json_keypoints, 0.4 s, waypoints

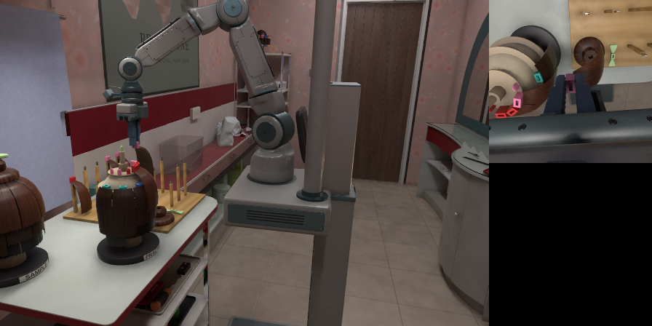R 486 114 1106, 0 2 -100, -2 -100 -2, 12. Base. Camera -76 1142 1355, 19 -94 -27, -98 -20 2
{"arm": {"points": [485.8, 112.3, 1225.6, 486.2, 130.1, 1105.8, 485.5, 98.5, 1105.3]}, "base": [0.0, 0.0, 0.000]}

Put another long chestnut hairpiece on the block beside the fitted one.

{"arm": {"points": [473.1, 180.3, 1226.5, 470.4, 194.0, 1106.6, 476.7, 168.2, 1106.4]}, "base": [0.2, 0.0, 0.000]}
